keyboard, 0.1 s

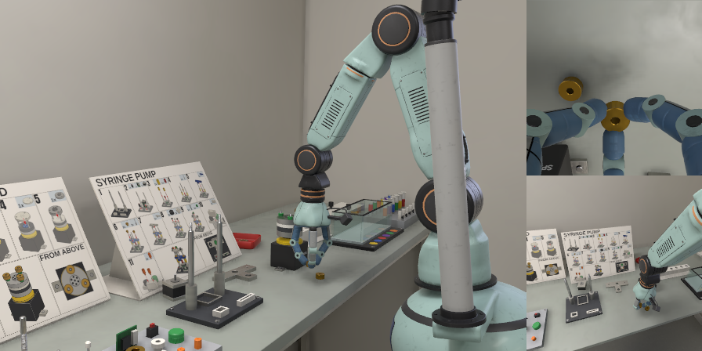R 122 384 1280, 0 100 0, -88 0 -48, 17, tips 0 -15 146, 15 8 146, -15 8 146. Base. Camera 1340, 0 13 99, 100 -1 0

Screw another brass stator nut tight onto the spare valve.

> x15
